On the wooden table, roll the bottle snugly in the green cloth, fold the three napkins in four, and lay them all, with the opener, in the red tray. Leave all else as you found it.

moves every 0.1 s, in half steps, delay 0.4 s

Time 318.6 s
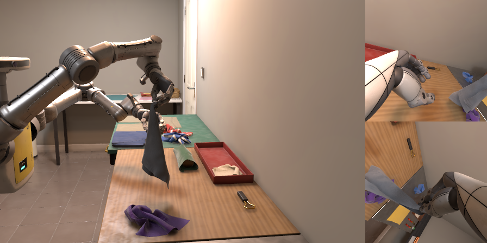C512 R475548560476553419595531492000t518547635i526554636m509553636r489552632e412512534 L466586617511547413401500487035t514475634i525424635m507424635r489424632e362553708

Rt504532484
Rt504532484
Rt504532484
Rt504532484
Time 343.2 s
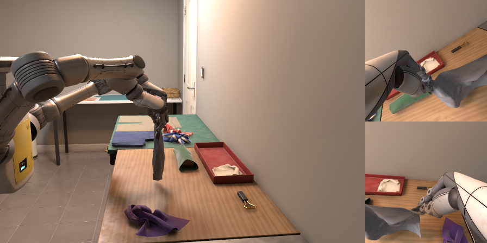C512 R477567556509591541597501477000t518547635i526553636m509553637r489552632e407516463 L471567606501599490401500488000t518454634i527447635m508448636r489448632e396541680

Rt504532484 Lt504469485
Rt504532484 Lt504469485
R498500500500498498500t504532484 L498496500502500500500t504469485
R498506501505498497500t504532484 L499492498508498502500t504469485
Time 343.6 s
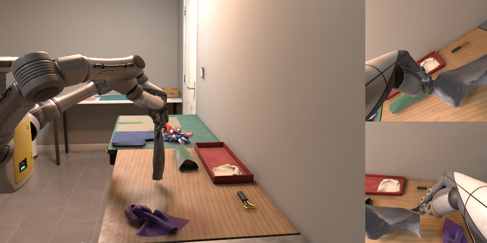C512 R477567556509591541597501477000t518547635i526553636m509553637r489552632e407516463 L471567606501599490401500488000t518454634i527447635m508448636r489448632e396541680

R498512501511496499500t504532484 L497486495514496503500t504469485
R498518501515494498500t504532484 L497480495519496507500t504469485
R498522501517492496500t504532484 L500478494525494508500t504469485
R495526505519490497500t504532484 L500476494529494509500t504469485e520464445
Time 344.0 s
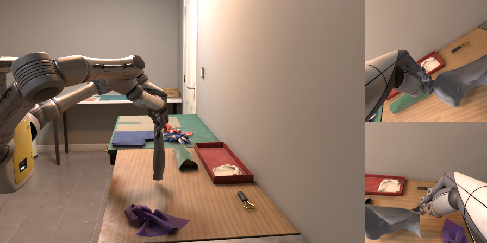C512 R477567556509590542598500478000t518547635i526553636m509553637r489552632e407516463 L471567606501600491401500488000t518454634i527447635m508448636r489448632e396541679

R496528507521490497500t504532484 L500476494531494510500t504469485e519462441
R496528509522492495500t504532484 L500474494529494509500t504469485e517462438
R498526510522492495500t504532484 L499476496529494509500t504469485e509458438
R497526512523492498500t504532484 L499478496529494509500t504469485e504452435
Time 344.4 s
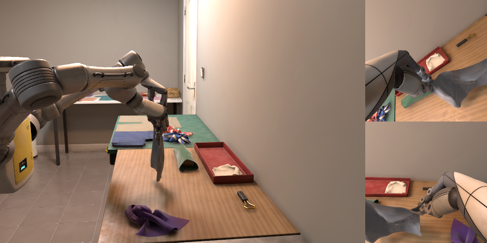C512 R477572557509585552599500483000t518547635i526553635m509553637r489552632e408520458 L471563605496600506401497483000t518454634i527447635m508448636r489448632e399535672

R495526513523492500500t504532484 L500478494528494511500t504469485e500452432
R495524513523492498500t504532484 L500478494528494511500t504469485e501458428
R496522516523492498500t504532484 L500480492526494511500t504469485e500464426
R496522517523492500500t504532484 L500482490526494511500t504469485e501468422
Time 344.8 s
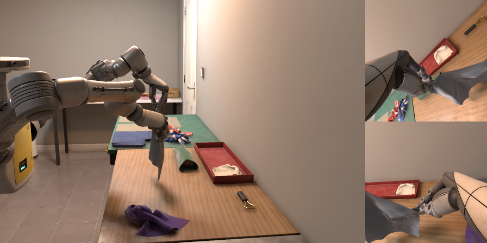C512 R477578560507575566599499490000t518547635i526553635m509553637r489552632e408527453 L471558605488595528403494478000t518454634i527447635m508448636r489448632e402526660

R497524520523492500500t504532484 L501482488526496513500t504469485e501474420
R497524522523492500500t504532484 L501482486526496513500t504470485e502480416
R494522523523492500500t504532484 L502484484524494512500t504470485e502486416
R495518521520494501500t504532484 L500486485520496509500t504470485e503490422
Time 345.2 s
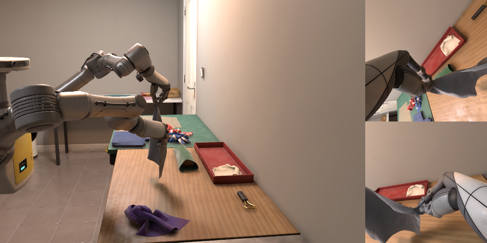C512 R476583563504563578600500496000t518547635i526553635m509553637r489552632e410534450 L472554604478586546405490472000t518454634i527447635m508448636r489448632e401516644

R495514519516496500500t504532484 L499488487518498509500t504470485e500496434
R496510516513498499500t504532484 L498492491513498507500t504470485e501502445
R495506511508498500500t504532484 L497494495509498504500t504470485e504504460
R496502507t504532484 Lt504470485
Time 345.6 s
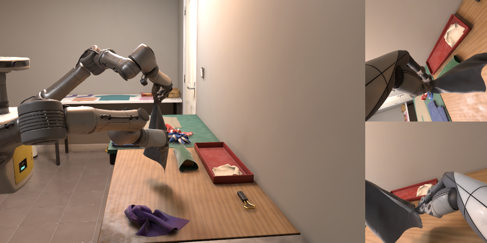C512 R476588568499549587600500502000t518547635i526553636m509553637r489552632e414542449 L472550601468574559407487465000t518453634i528447636m508448636r489448632e400510627

Rt504532484 L498498501t504470485
Rt504532484 Lt504470485
Rt504532484 Lt504470485
R498498501502500500500t504532484 Lt504470485
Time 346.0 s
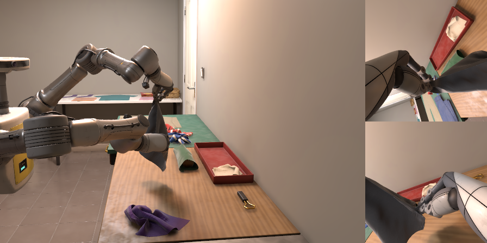C512 R476590571497541591600500504000t518547635i526553636m509553637r489552632e417550448 L472548599463566565408486463000t518453634i528447636m508448635r489448632e399509616

Rt504532484 Lt504470485
Rt504532484 L497498505t504470485
Rt504532484 Lt504470485
Rt504532484 Lt504470485
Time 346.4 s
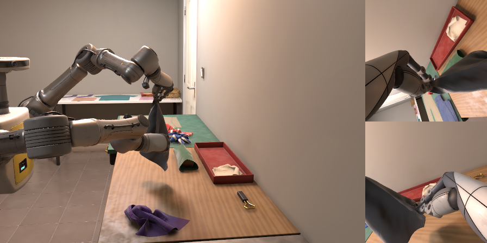C512 R476590571497541591600500504000t518547635i526553636m509553637r489552632e417550448 L472548599464566566408486463000t518453634i528447636m508448635r489448632e399509615

Rt504532484 Lt504470485
Rt504532484 Lt504470485
Rt504532484 Lt504470485
Rt504532484 Lt504470485
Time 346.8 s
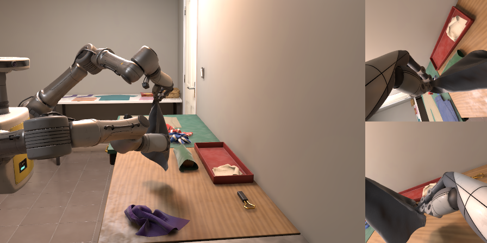C512 R476589571497540591600500504000t518547635i526553636m509553637r489552632e417551448 L472548599464566565408486463000t518453634i528447636m508448635r489448632e399509616

Rt504532484 Lt504470485
Rt504532484 Lt504470485
Rt503525488i496489495m497494496r500503500 Lt504470485
R495500503t499504497i498502499m499507500r500511501 Lt504470485
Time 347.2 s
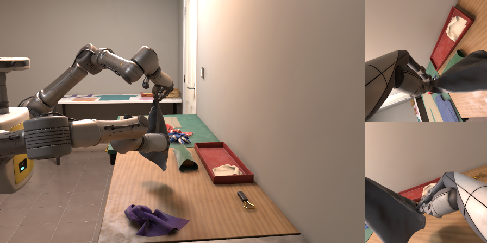C512 R476590571497540591600500504000t518547635i526553636m509553637r489552632e417551448 L472548599464566565408486463000t518453634i528447636m508448635r489448632e399509616

Rt497485499i499516500m499518499r500524502 Lt504470485
Rt497480501i499519500m500519499r500517500 Lt504470485
Rt496478501i499518500m499515499r500508499 Lt504470485
Rt498490500i499508499r500504498 Lt504470485
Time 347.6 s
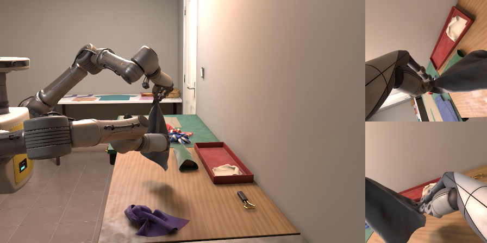C512 R476590571497540591600500504000t518547634i527554636m507554637r489553632e417551448 L472548599464566565408486463000t518453634i528447636m508448635r489448632e399509616

R496502501i500502500m500502500r500503499 Lt504470485
R495504497t500501500i500499500 Lt504470485
R496504493500502498500 Lt504470485
R494506490502502499500 Lt504470485
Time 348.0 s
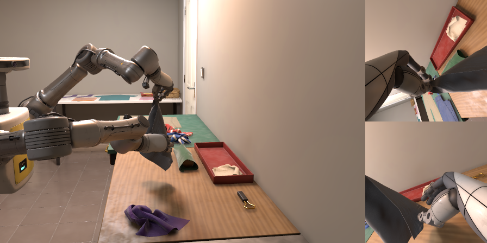C512 R475590571497540591600500504032t515527634i525575636m507574635r488572632e417551448 L472548599464566565408486463000t518453634i528447636m508448635r489448632e399509616

R493510486504502501500 Lt504470485
R494512482504504499500 Lt504470485
R495512480504504499500 Lt504470485
R493512478506504500500 Lt504470485
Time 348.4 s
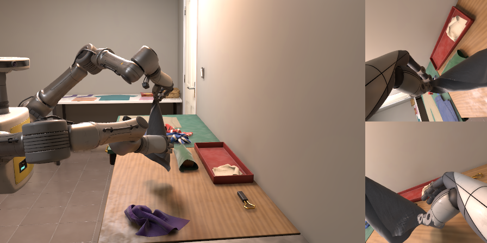C512 R475591570498540592600499503033t515527634i525575635m507575635r488575631e416553447 L472548599464566565408486463000t518453634i528447636m508448635r489448632e399509616

R492512482506504501500 Lt504470485
R495510486 Lt504470485
R498504493502502500500 Lt504470485
Lt504470485
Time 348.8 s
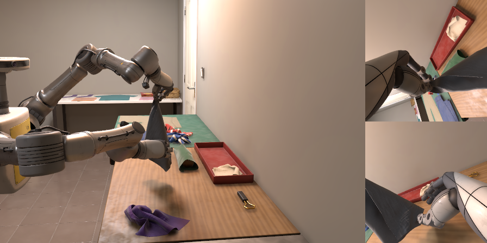C512 R475593565500537593600499500032t515527634i525575635m507575635r488575631e414559443 L472548599464566565408486463000t518453634i528447636m508448635r489448632e399509616

Lt504470485
Lt504470485
Lt504470485
Lt504470485
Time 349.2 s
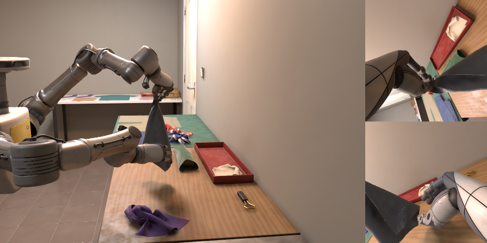C512 R474595562502534594600500498032t515527634i525575635m507575635r488575631e412563439 L472548599464566565408486463000t518453634i528447636m508448635r489448632e399509616

Lt504470485
Lt504470485
R497498503 Lt504470485
Lt504470485
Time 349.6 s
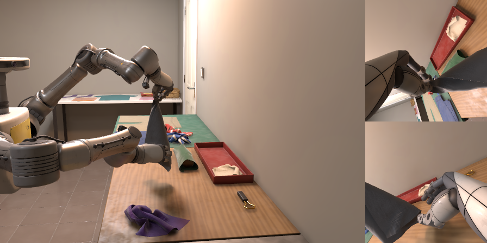C512 R474595562502534594600500498032t515527634i525575635m507575635r488575631e412564439 L472548599464566565408486463000t518453634i528447636m508448635r489448632e399509616

Lt504470485
Lt504470485
Lt504470485
Lt504470485
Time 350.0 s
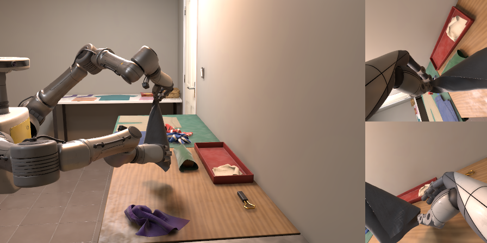C512 R474595563502534594600500498032t515527634i525575635m507575635r488575631e412564439 L472548599464566565408486463000t518453634i528447636m508448635r489448632e399509616

Lt504470485
Lt504470485
Lt504470485
Lt504470485
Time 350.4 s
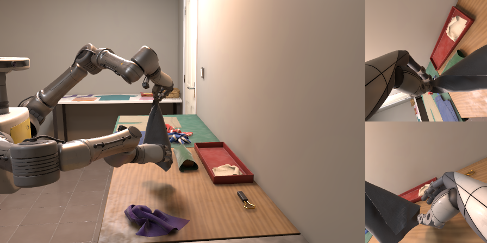C512 R474595563502534594600500498032t515527634i525575635m507575635r488575631e412564439 L472548599464566565408486463000t518453634i528447636m508448635r489448632e399509616

Lt504470485
Lt504470485
Lt504470485
Lt504470485
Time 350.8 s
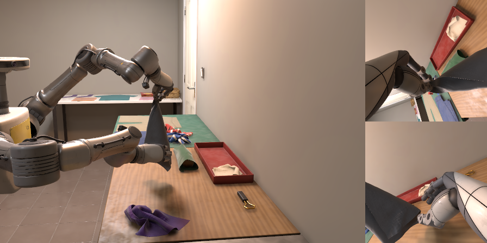C512 R474595563502534594600500498032t515527634i525575635m507575635r488575631e412564439 L472548599464566565408486463000t518453634i528447636m508448635r489448632e399509616

Lt504470485
Lt504470485
Lt504470485
Lt504470485
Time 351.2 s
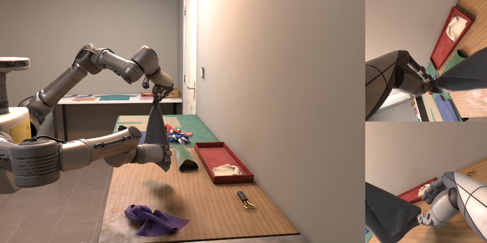C512 R474595563502534594600500498032t515527634i525575635m507575635r488575631e412564439 L472548599464566565408486463000t518453634i528447636m508448635r489448632e399509616

Lt504470485
Lt504470485
Lt504470485
Lt504470485
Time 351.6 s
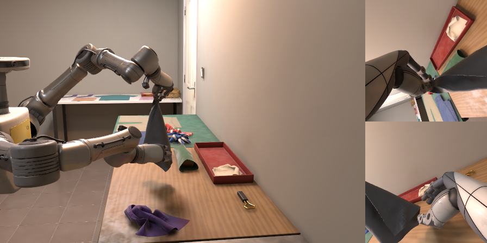C512 R474595563502534594600500498032t515527634i525575635m507575635r488575631e412564439 L472548599464566565408486463000t518453634i528447636m508448635r489448632e399509616

Lt504470485
Lt504470485
Lt504470485
Lt504470485
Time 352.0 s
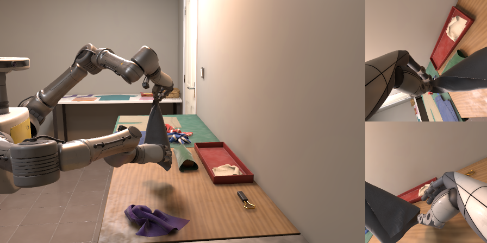C512 R474595563502534594600500498032t515527634i525575635m507575635r488575631e412564439 L472548599464566565408486463000t518453634i528447636m508448635r489448632e399509616

Lt504470485
Lt504470485
Lt504470485
Lt504470485
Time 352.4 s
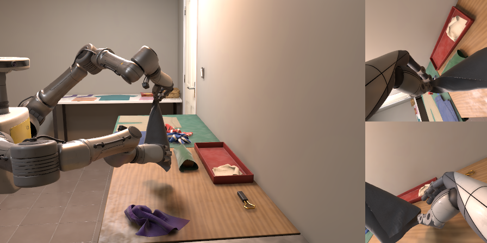C512 R474595563502534594600500498032t515527634i525575635m507575635r488575631e412564439 L472548599464566565408486463000t518453634i528447636m508448635r489448632e399509616

Lt504470485
Lt504470485
Lt504470485
Lt504470485
